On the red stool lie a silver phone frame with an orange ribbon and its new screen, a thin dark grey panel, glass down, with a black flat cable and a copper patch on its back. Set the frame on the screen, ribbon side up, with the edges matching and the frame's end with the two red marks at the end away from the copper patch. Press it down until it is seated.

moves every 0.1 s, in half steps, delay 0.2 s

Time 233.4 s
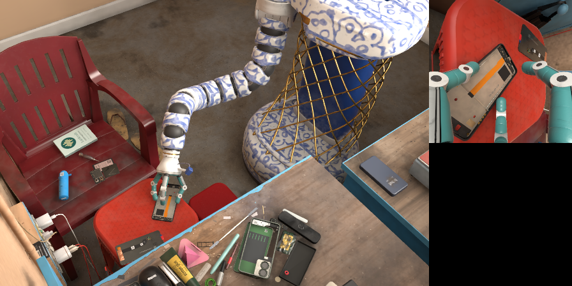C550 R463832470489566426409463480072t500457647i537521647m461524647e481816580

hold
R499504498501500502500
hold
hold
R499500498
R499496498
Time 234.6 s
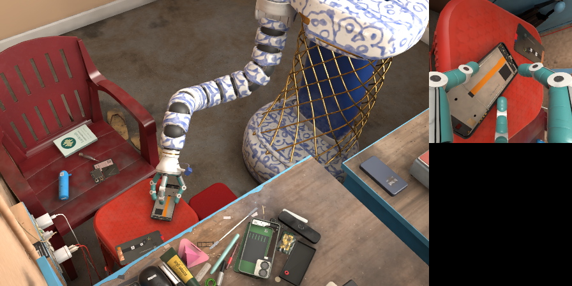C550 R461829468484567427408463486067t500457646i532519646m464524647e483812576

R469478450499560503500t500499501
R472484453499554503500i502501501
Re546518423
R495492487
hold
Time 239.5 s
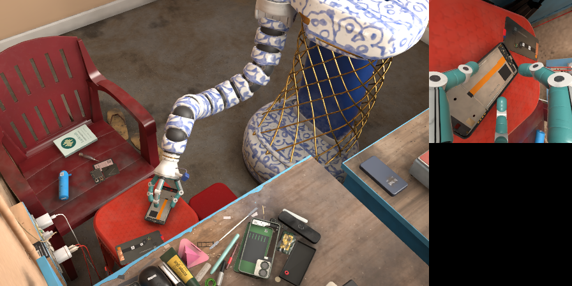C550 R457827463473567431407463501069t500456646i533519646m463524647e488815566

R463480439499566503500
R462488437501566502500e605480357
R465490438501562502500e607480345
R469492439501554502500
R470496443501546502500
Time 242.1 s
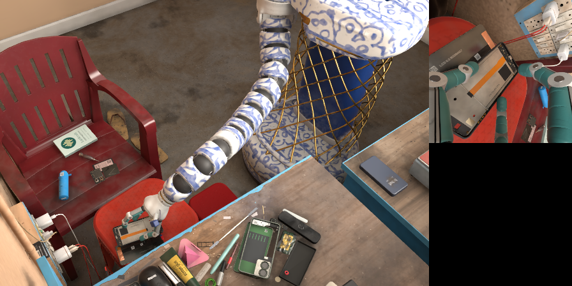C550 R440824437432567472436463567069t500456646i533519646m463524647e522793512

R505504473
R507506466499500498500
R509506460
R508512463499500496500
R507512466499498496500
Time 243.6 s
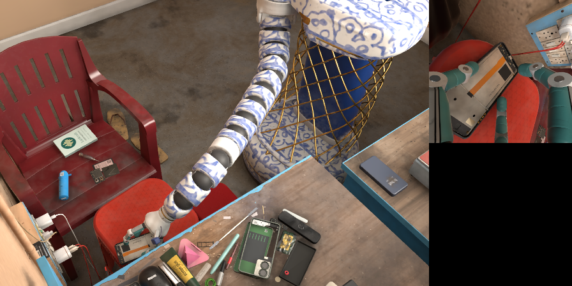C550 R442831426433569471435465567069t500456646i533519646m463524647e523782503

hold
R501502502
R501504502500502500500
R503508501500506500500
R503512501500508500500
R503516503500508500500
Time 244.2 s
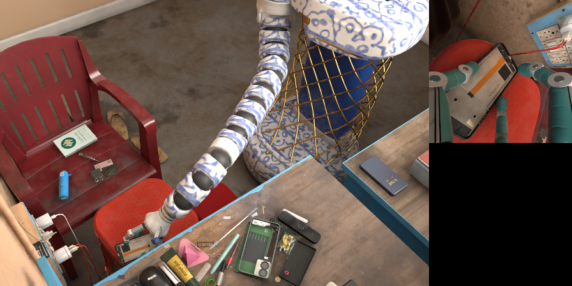C550 R442831426433569471435465567068t500456646i533519646m463525647e523782503

R503520501502506499500
R503524503503506501500
R501524504503506501500
R501526504
R500528504502504499500
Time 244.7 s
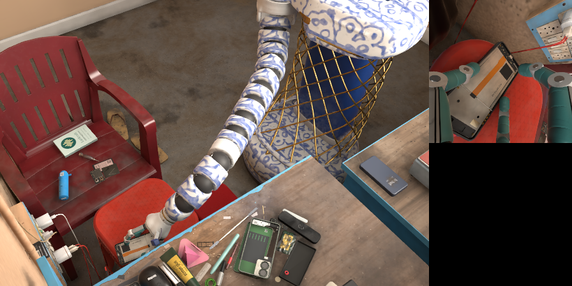C550 R443832426432569474439466571067t500458646i533519646m467529646e523780502

hold
R500526504504502500500
hold
hold
R498526507
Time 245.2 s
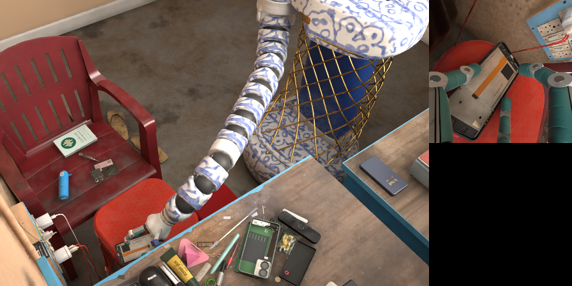C550 R443832425432569475439467572066t500460645i533519646m467531646e523779501

hold
hold
R498530507
R501532508
R501536508
R501540508505502502500
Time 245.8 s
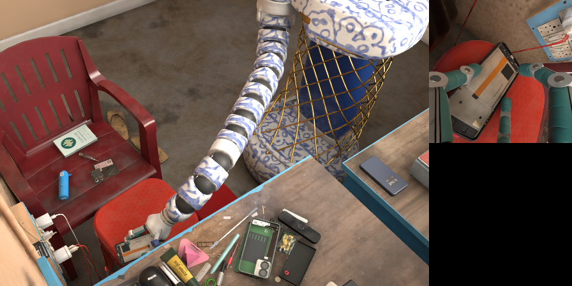C550 R443833425432569475439467572066t500460645i533519646m467531646e523779501

hold
hold
hold
hold
hold
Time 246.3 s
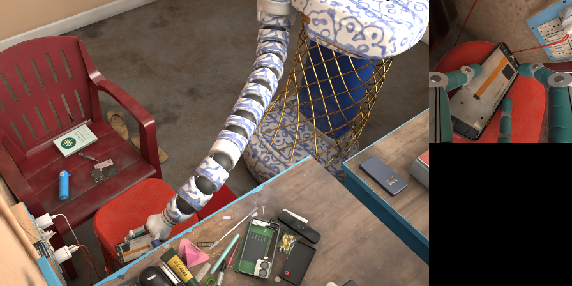C550 R443833425432569474440468573066t500461645i533519646m468533646e523781501

R499540509
R502544510
R502546510
R502548510
R499502498500500500500
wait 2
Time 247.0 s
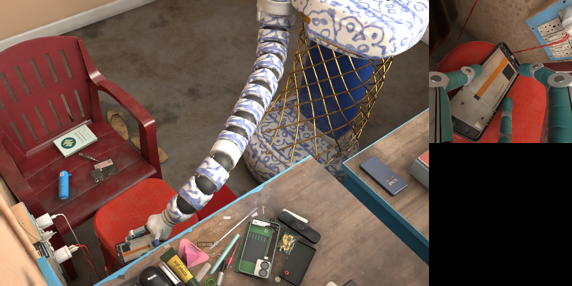C550 R443833425432569474440469574066t500462645i533519646m468533646e523782502

R500504500
hold
hold
R503506501503498501500
R503504501503496501500
R503502501504496500500
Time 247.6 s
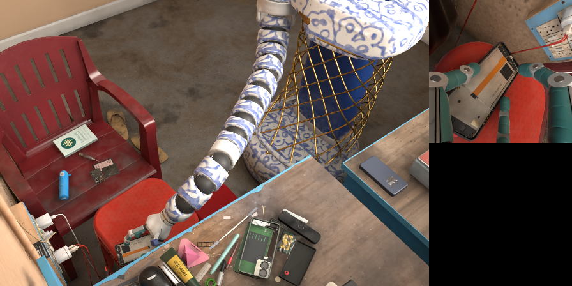C550 R443832425432569474440468573067t500458646i533519646m466529646e523782502

R503500501504496500500
hold
Rm504494499
Rt500502500i502501500m503495500
Rt500499500i504502500m500496500
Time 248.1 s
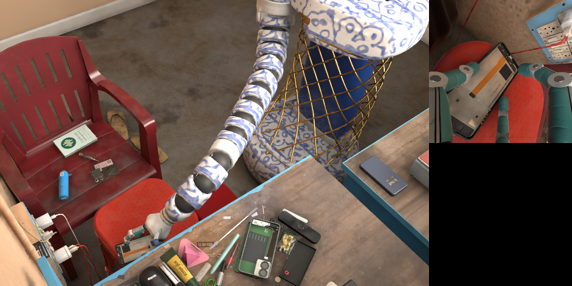C550 R443832425433569474438467571068t500457646i533519646m465527646e523782502

R503500501t500498500i506503500m498497500
Rm497497500
Rm497497500
Rt500498501m496497500
Rm496496500
R504500499t500496501i502502501m493497500
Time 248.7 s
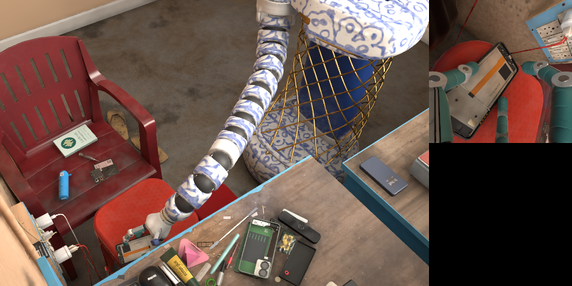C550 R443832425433569474438467571073t500456647i539522646m463525646e523782502

R504498499t500495500m493496500e503494501
R504494499m492496500e502494499
R504488499t500495500m492497500e502492499
R503482501t500494500i505503500m488501500e503492501
R503468503t500484500i515509500m478509499e505490502
R507450508t500483500i517510500m481512499e508492505
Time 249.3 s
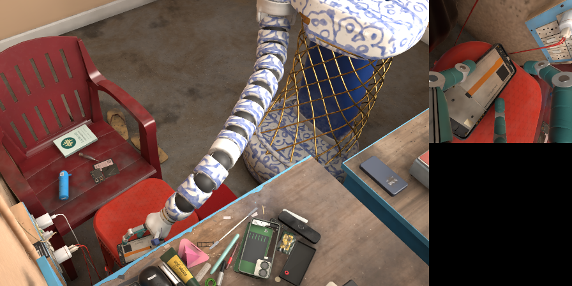C550 R443831425433569474438466571080t500450647i541524647m458522646e523781502

R513432517m491510500e512498510
R519420527m500505500e515504518
R520416537
R525420544
R527430543501500502500
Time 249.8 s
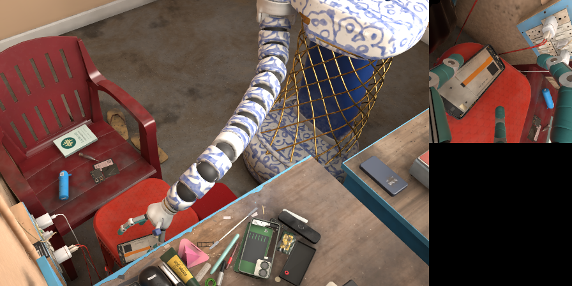C550 R445817429433569473438467571119t500433647i558534647m441534646e525781505

R525440540
R519458535
R514470527
R508480516
hold
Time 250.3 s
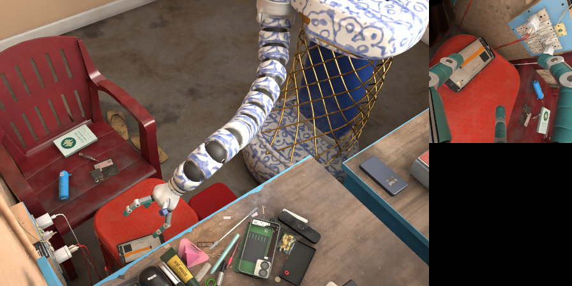C550 R450805437432569473438467571119t500433647i558534647m441534646e527784509

hold
hold
hold
hold
hold
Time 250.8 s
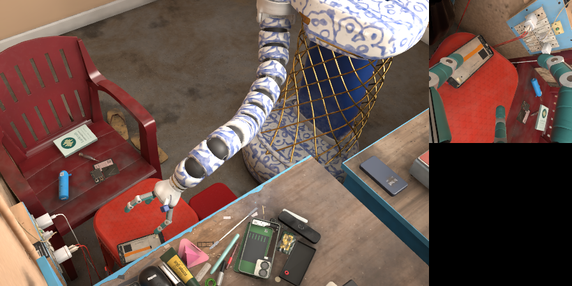C550 R451804438432569473438466571119t500433647i558534647m441534646e527784509

hold
hold
hold
hold
hold
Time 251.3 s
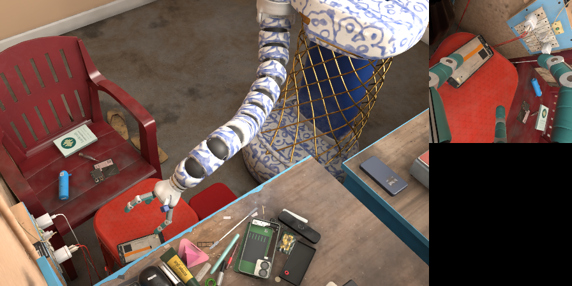C550 R451804438432569473438466571119t500433647i558534647m441534646e527784509

done
